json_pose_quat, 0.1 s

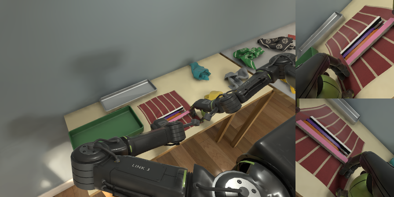R 394 -77 795, 2 0 -100, 99 12 1, 28, tips 14 26 124, 24 68 125, 7 69 125, -10 40 66, -22 39 60. L 399 126 795, 1 0 -100, -99 14 -1, 27, tips 15 -26 124, 24 -68 125, 6 -68 125, -10 -40 66, -21 -39 60. Base. Camera 53 390 1515, 59 -32 -74, -50 -87 -2
{"right": {"position": [0.394, -0.077, 0.795], "rotation": [0.006, 0.662, 0.749, 0.005], "gripper": 0.028, "thumb": [0.014, 0.026, 0.124], "index": [0.024, 0.068, 0.125], "middle": [0.007, 0.069, 0.125], "ring": [-0.010, 0.040, 0.066], "little": [-0.022, 0.039, 0.060]}, "left": {"position": [0.399, 0.126, 0.795], "rotation": [0.004, -0.657, 0.754, -0.005], "gripper": 0.027, "thumb": [0.015, -0.026, 0.124], "index": [0.024, -0.068, 0.125], "middle": [0.006, -0.068, 0.125], "ring": [-0.010, -0.040, 0.066], "little": [-0.021, -0.039, 0.060]}, "base": [0.000, 0.000, 0.000]}

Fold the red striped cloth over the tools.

{"right": {"position": [0.393, -0.077, 0.792], "rotation": [0.006, 0.662, 0.749, 0.004], "thumb": [0.015, 0.026, 0.124], "middle": [0.007, 0.068, 0.125], "ring": [-0.010, 0.041, 0.067], "little": [-0.021, 0.039, 0.060]}, "left": {"position": [0.399, 0.126, 0.792], "gripper": 0.029, "thumb": [0.015, -0.025, 0.124], "little": [-0.021, -0.039, 0.059]}}
